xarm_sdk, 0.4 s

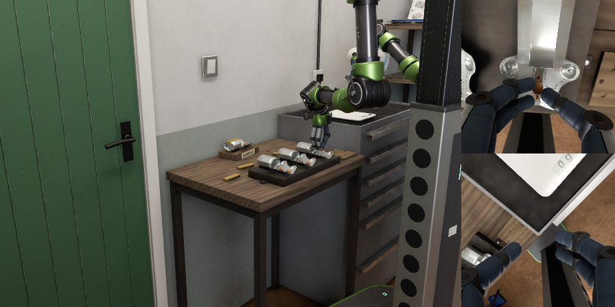R 409 -197 285, 0 0 -100, -52 -85 0, 39, tips 0 -29 145, 12 28 146, -12 28 146. L 353 86 76, 1 1 -100, 19 -98 0, 6, tips 0 12 145, 12 -12 146, -12 -11 146. Base. Camera -891 1354 558, 80 -53 -28, -56 -83 -2
right.set_servo_cartesian([409.0, -196.8, 284.7, -179.9, 0.2, -31.6])
right.set_gripper_position(264)
right.move_thumb(0.0, -28.5, 145.2)
right.move_index(11.5, 27.7, 146.4)
right.move_middle(-11.5, 27.9, 146.4)
left.set_servo_cartesian([352.6, 86.4, 76.0, -179.8, -0.5, 11.0])
left.set_gripper_position(41)
left.move_thumb(0.0, 11.9, 144.7)
left.move_index(11.5, -11.7, 146.5)
left.move_middle(-11.5, -10.8, 145.6)
base.move(0.0, 0.0, 0.0)

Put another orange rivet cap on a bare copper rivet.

right.set_servo_cartesian([408.9, -196.7, 284.7, -179.9, 0.2, -31.6])
right.move_thumb(0.0, -28.7, 145.2)
right.move_index(11.5, 27.0, 146.5)
right.move_middle(-11.5, 26.9, 146.5)
left.set_servo_cartesian([354.2, 85.1, 64.5, -180.1, 0.2, 11.0])
left.set_gripper_position(24)
left.move_thumb(0.0, 10.9, 144.4)
left.move_index(11.5, -9.1, 145.5)
left.move_middle(-11.5, -10.9, 145.4)
base.move(0.0, -0.1, 0.0)
